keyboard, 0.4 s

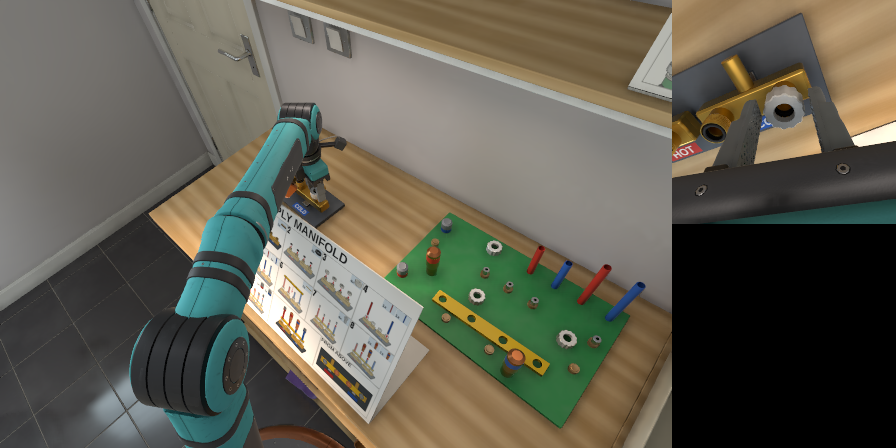R -147 753 716, 0 100 1, 52 1 -86, 43. Base. Camera 833, -10 78 62, 99 13 0

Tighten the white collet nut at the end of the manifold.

> a1 q26 x19
